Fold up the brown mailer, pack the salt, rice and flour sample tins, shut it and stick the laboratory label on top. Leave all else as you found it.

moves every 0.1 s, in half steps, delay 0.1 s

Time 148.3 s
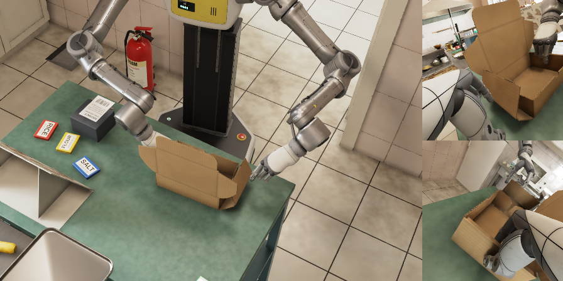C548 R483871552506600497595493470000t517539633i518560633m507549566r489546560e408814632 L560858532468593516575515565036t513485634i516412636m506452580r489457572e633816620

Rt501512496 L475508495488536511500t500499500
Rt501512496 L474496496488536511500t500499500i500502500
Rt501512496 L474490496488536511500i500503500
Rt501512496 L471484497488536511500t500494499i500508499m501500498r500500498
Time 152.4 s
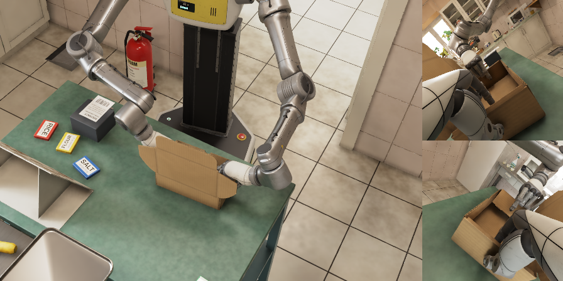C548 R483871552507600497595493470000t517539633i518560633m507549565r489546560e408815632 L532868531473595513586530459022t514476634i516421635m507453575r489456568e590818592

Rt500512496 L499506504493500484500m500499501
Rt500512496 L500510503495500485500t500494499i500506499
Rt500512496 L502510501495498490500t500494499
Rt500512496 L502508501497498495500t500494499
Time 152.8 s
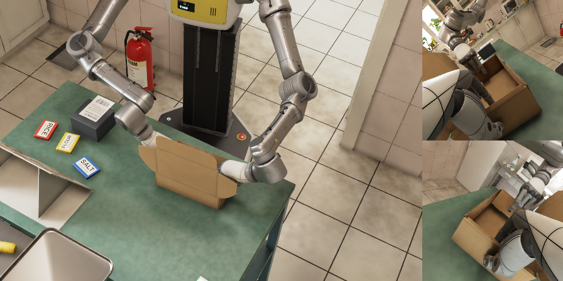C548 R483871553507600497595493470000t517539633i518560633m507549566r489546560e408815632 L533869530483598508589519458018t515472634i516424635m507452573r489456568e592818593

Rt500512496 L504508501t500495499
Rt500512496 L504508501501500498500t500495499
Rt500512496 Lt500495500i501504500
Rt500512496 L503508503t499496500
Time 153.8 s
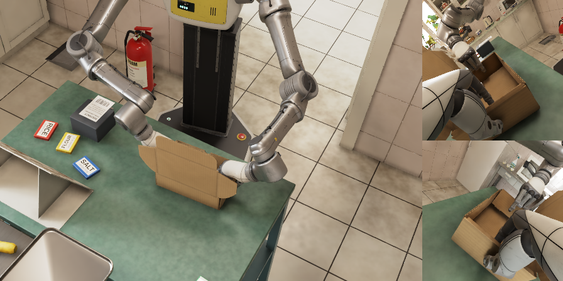C548 R483871553507600497595493470000t517539633i518560633m507549566r489546560e408815632 L534869530485599507589517458015t515469634i516425635m507452573r489456568e592817593

Rt500512496 L510508498505498504500t499496499
Rt500512496 L510508498505498504500t499496499
Rt500511496 L510508498505498504500t498496499
Rt500511497 L510510498505498504500t498496499
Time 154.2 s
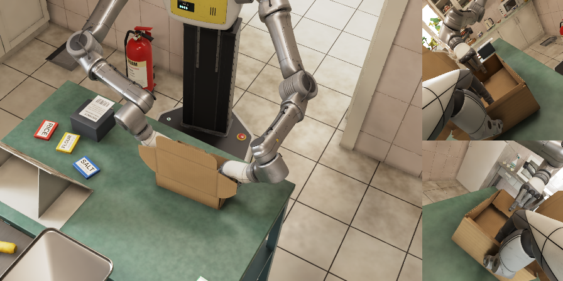C548 R483871553507600497595493470000t517539633i518560634m507549566r489546560e408815632 L534869530482598508589519458015t515469634i517424635m507451574r489456568e592817593

Rt500511497 L510510498505498504500t498496499
Rt500511497 Lt498496499
Rt500511496 Lt500495499i500507499
Rt500511496 Lt500495499
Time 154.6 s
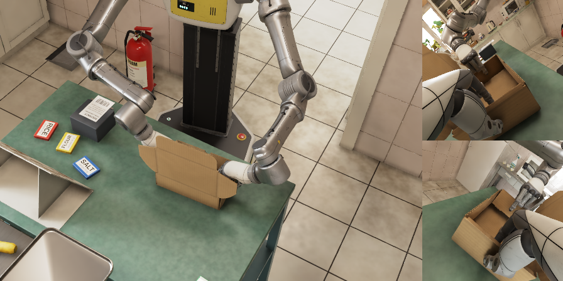C548 R483871553507600497595493470000t517539633i518560634m507549566r489546560e408815632 L534869530480598509588522458015t515469634i516424635m507451574r489456568e591817593

Rt500511496 Lt500495499
Rt499511497 L508510499501500498500t500496499
Rt499511497 L507510501500500494500t500496499
Rt499511497i502488496 L507510501498498493500t500496499i501508498
Rt499512496 L507510501498498490500t500496499
Rt499512496 L507510501t500496499
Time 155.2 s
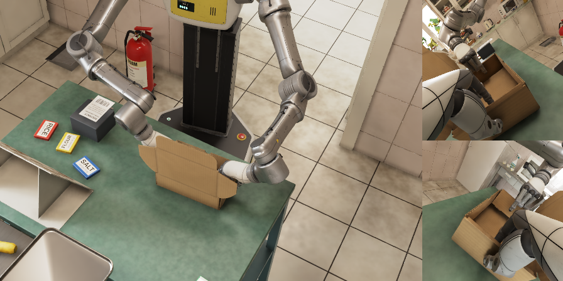C548 R483871553507600497595493470000t517539634i518560634m507549566r489546560e408815632 L534869530483598508589519457014t516468634i516424635m507451574r489456568e592817593

Rt499512496 L507510501500498497500t500497499
Rt499512496 L507510501502498501500t500497499
Rt499512496 L508510499505498504500t499497499i501507499
Rt499512496 L508510499506498505500t499497499
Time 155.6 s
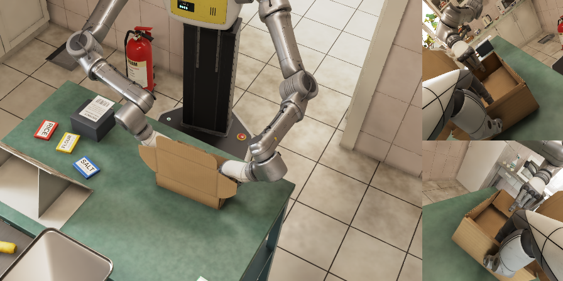C548 R483871553507600497595493470000t517539634i518560634m507549566r489546560e408815632 L534869530485599506589516457013t516468633i516424635m507452574r489456568e592817593

Rt499512496 Lt500497499
Rt499512496 L508510499t499497500
Rt499512496 Lt499496500
Rt499512496 Lt499496500
Rt499512496 L507512501497500492500t499497499
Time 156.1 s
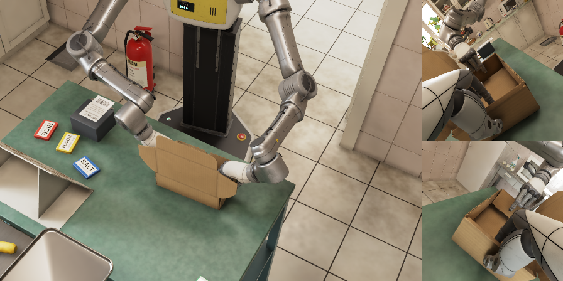C548 R483871553507600497595493470000t517539634i518560634m507549566r489546560e408815632 L534869530483598508589519458014t516468634i517424635m507451574r489456568e592817593

Rt499512496 L503516503490500478500t499497499
Rt499512496 L500516503488498471500t499497499
Rt499512496 L500514503489498470500t499498499
Rt499512496 L502512504489498472500t499497499i500506499
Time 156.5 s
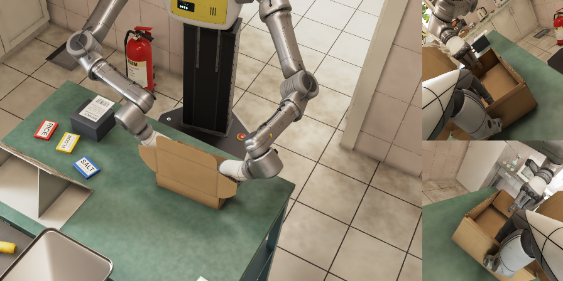C548 R483871553507600497595493470000t517539634i518560634m507549566r489546560e408815632 L534869530495600502590505457011t516467633i517426635m507452572r489456568e593817593

Rt499512496 L500514503489500472500t499497499
Rt499512496i502488495 L499516504488500474500
Rt499512496 L499518504490498475500t500498500
Rt499512496 L500518503t500496499i501504499
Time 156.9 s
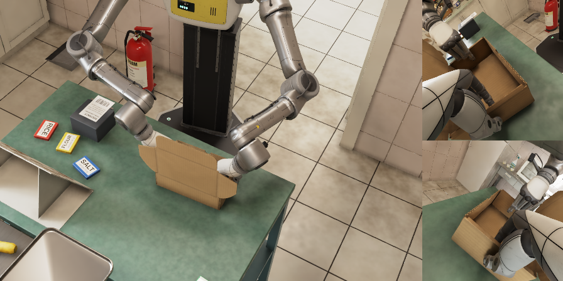C548 R483871553507600497595493470000t517539634i518560634m507549566r489546560e408815632 L534871530514599493589484458007t516465633i517429634m507453573r489456568e593816593

Rt499512496 L502512501500500500500t500495499i501506499m500500501r500500499
Rt499512496 L504510501503500505500t500493499i501507499
Rt499512496 Lt500492498i500507499m500500499r500500499
Rt499512496 Lt501490497i501508498r500500499
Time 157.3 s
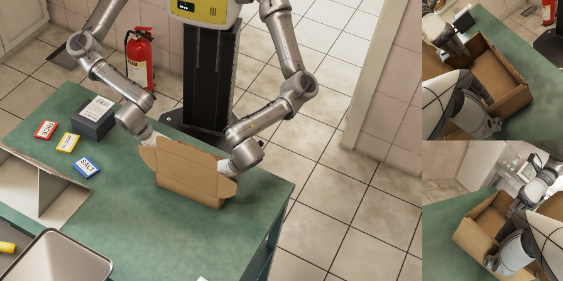C548 R483871553507600497595493470000t517539634i518560634m507549566r489546560e408815632 L534872530518598491589480458007t516465633i517431634m507453575r489455567e592817593

Rt499512496 L504506501t501487496i501509498m500500499
Rt499512496 Lt501486496i501510498m500500499r500500499
Rt499512496 Lt501485496i501510498m500500498
Rt499512496 Lt502484495i502511497r500500498
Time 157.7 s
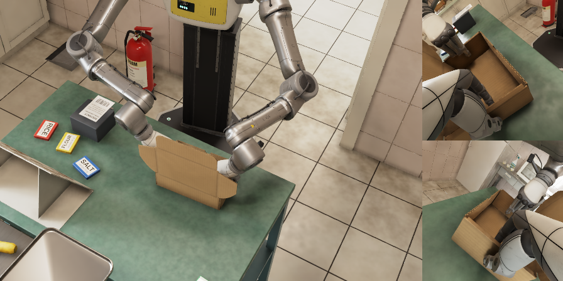C548 R483871553507600497595493470000t517539634i518560634m507549566r489546560e408815632 L534873530518598492588480458006t516465633i517432634m507453574r489455566e592817593

Rt499512496 Lt502483494i502512496
Rt499512496 L506504500505498510500t502482494i502514496m500500498r500500498
Rt499512496 L508500499510500522500t502482494r500500498
Rt499512496 L508496499510500522500t502480493i502515495m500500497r500500498
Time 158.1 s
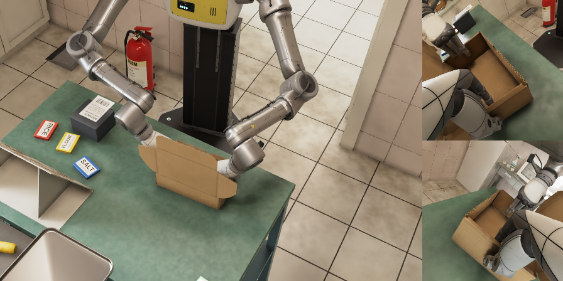C548 R483871553507600497595493470000t517539634i518560634m507549566r489546560e408815632 L534873530516598493589482458006t516465633i517433634m507452573r489454564e592817593

Rt499512496 L508490499508498515500t502481494i502512496m500500497r500500498
Rt499512496 L506482500505498510500t501484495i501508497m500500497r500500498
Rt499512496 L503472500503498508500t502487496i501505498
Rt499512496 L503468500505498512500t501488497i500502499m500501498
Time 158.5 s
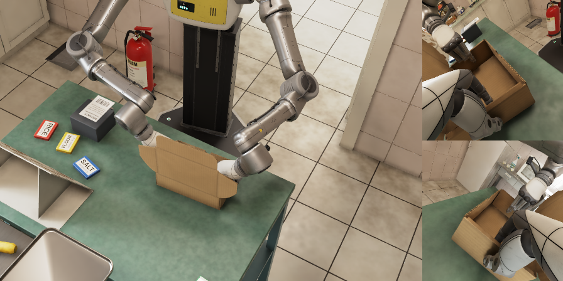C548 R483871553507600497595493470000t517539634i518560634m507549566r489546560e408815632 L534871530506600498590493456008t516466634i517435634m507449573r489454562e593817593

Rt499511496 L504470498510498522500t501489497i500501500
Rt498511496 L508478497514498530500t502488497m500501498r500499499
Rt498511496 L511484496517498536500t502486496m500501498
Rt498510497 L511490496514498530500
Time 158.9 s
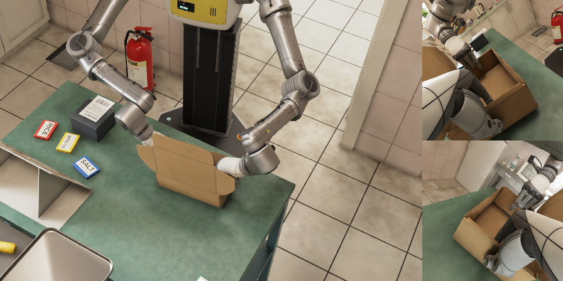C548 R483871553507600497595492470000t517540633i518560634m507549566r489546560e408815632 L534867530494600503590506457014t515470635i517431635m507447573r489454561e593816593

Rt498511497i502487495 Lt502486497i501505499m500502499
Rt498511496 Lt502489497i501506498m500502499
Rt498511496 Li501507498
Rt498511496 Lt501492498i500504499m500501498
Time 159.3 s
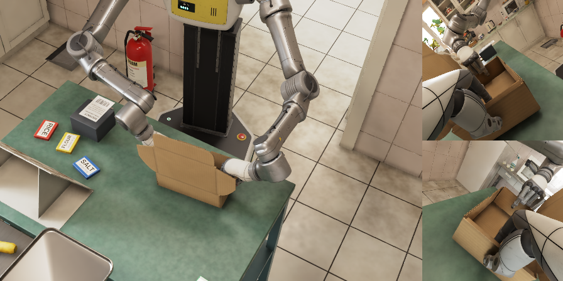C548 R483871553507600497595493470000t517539634i518560634m507549566r489546560e408815632 L535866530481598509588521458007t516464634i517432635m507449571r489453560e593816593

Rt498511496 Lt501493498m500501498
Rt498511496 L497502503500500503500t502484495i501511497m500502499r500501502
Rt498511496 L497510503503500505500t504473489i504522492
Rt498511496 L499514502503500505500t504469486i505526489r500501501
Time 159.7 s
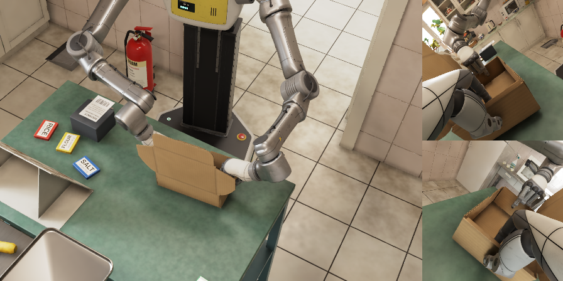C548 R483871553507600497595493470000t517539633i518560634m507549566r489546560e408815632 L535866530481598509588521458006t516464634i517433635m507451569r489453560e593817593

Rt498512496 L499514502t504468486i504526489r500500499
Rt498512496 L499512502500500500500t504469486i504525489m500500499
Rt498512496 L499510502500500497500t504469486
Rt498512496 L499506502498500496500t504470486
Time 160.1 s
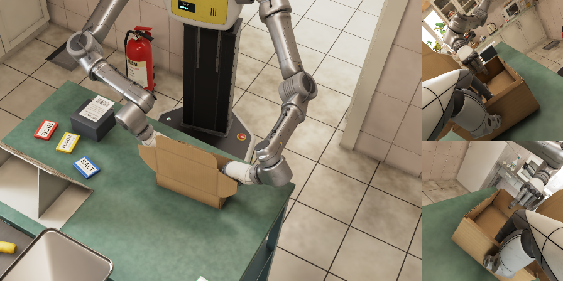C548 R483871553507600498595493470000t517538633i518559634m507549566r489546560e408815632 L535869529478597510588524459002t517461633i523436635m507451569r489454561e591817593

Rt499513496 L500504503497500495500t504470486e497492495
Rt498512496 Lt504470486
Rt498512496 L500504503498500496500t504471487
Rt498512496 L499504502498500496500t504471487
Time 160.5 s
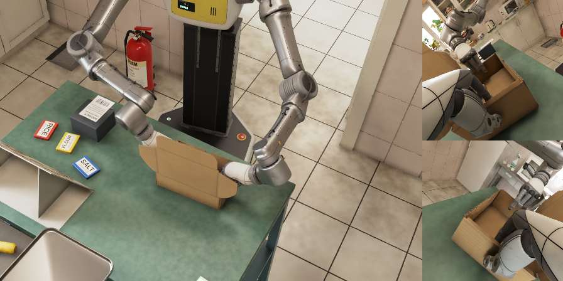C548 R483871553506600498595493470000t517538633i518559634m507550566r489546560e408814632 L535869529481598509588521458001t517460633i519435634m507451567r489454561e591816593

Rt498512496 Lt505471487
Rt498512496
Rt498512496
Rt498512496 L500504503
Rt498512496
Rt498512496
Rt498512496 L500508503t505475489i502521491
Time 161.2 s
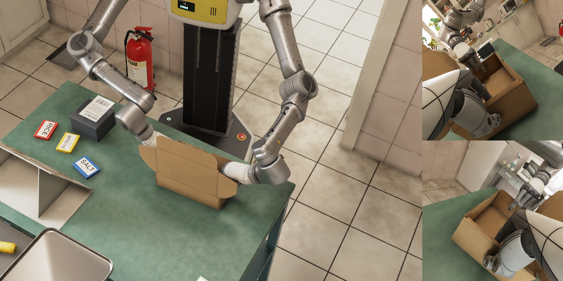C548 R483871553506600498595493470000t517538633i518559634m507550566r489546560e408814632 L535870529482598508589519458001t517460633i519435634m507451567r489454561e592816593

Rt498512496 L500514503t505478491i501519493
Rt498512496 L500520503t504480492i500517494
Rt498512496 L500528503500500494500t505481492i500515494
Rt498512496 L500536503t501483494i502516494
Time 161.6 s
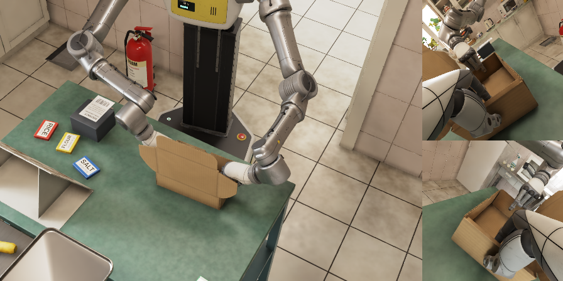C548 R483871553506600498595493470000t517538633i518559634m507550566r489546560e408814632 L535870529482598508589519458001t517460633i517435634m507450566r489454561e591816593

Rt498512496 L500542503500498494500t501484494
Rt498512496 L500544503501498496500t501485495i502514495
Rt498512497 Lt501485495
Rt498512497 Lt501485495
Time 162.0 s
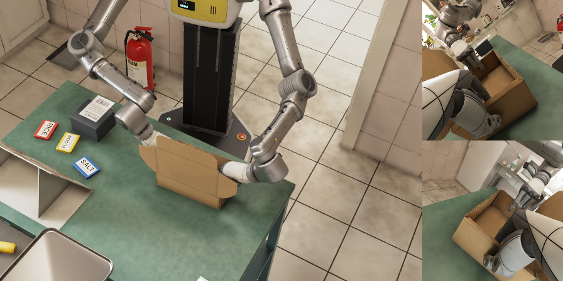C548 R483871553507600497595493470000t517539633i518560634m507550567r489546560e409814632 L535870529486599505589515457000t517461633i518438634m507450565r489454561e591817593

Rt498512496 L502544504504498495500t501485495i501511496
Rt498512496 L500536503502498491500t501485495
Rt498511496 L500524503501498490500t501485495
Rt498511496 L500518503501498493500t501485495
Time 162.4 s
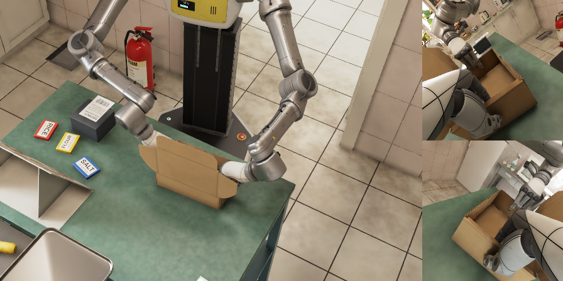C548 R483871553507600497595493470000t517539634i518560634m507550567r489546560e409815632 L535870529490599503590511457000t517461633i518441633m507450565r489454561e591817593

Rt498512496 Lt501485495
Rt498512496 L500518503504500498500t501485495
Rt498512496 Lt501486495
Rt498512496 Lt501486495
